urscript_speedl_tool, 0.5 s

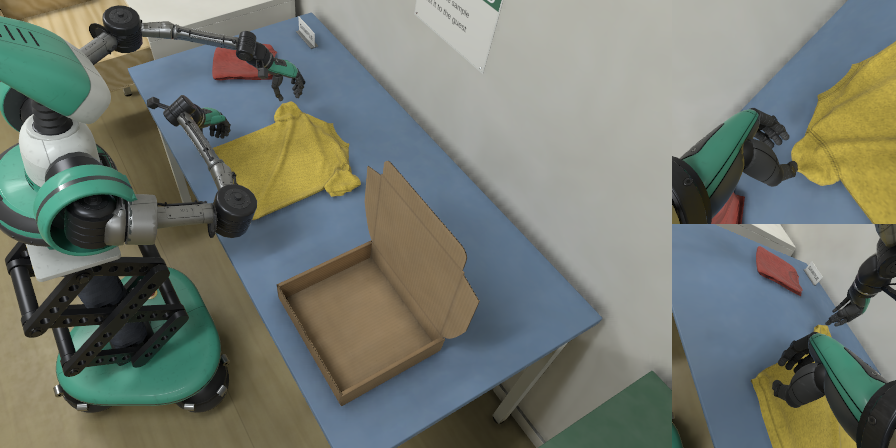R -353 1128 1166, 0 100 1, 40 -1 91, 25, tips 15 29 123, 21 68 125, 4 70 125, -13 71 122, -28 73 109. L -133 1126 1357, 2 100 1, -94 2 -34, 36, tips 15 -22 124, 21 -73 125, 4 -72 125, -12 -73 122, -28 -74 109. Base. Camera 1194, 1 80 60, 100 -1 0

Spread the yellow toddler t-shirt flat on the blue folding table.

speedl(in_tool([0.008, 0.002, 0.061, -0.01, -0.01, 0.39]), a=5) # right
rq_move(172) # right
set_thumb([-0.002, -0.015, 0.005]) # right
set_index([0.000, 0.004, 0.002]) # right
set_middle([0.000, 0.000, 0.002]) # right
set_ring([0.000, 0.000, 0.000]) # right
set_little([0.000, 0.000, 0.000]) # right
speedl(in_tool([0.002, 0.000, 0.062, -0.01, 0.01, 0.00]), a=5) # left
rq_move(160) # left
set_thumb([0.000, 0.000, 0.000]) # left
set_index([0.000, 0.000, 0.000]) # left
set_middle([0.000, 0.000, 0.000]) # left
set_ring([0.000, 0.000, 0.000]) # left
set_little([0.000, 0.000, 0.000]) # left
set_base([0.000, 0.000, 0.000])
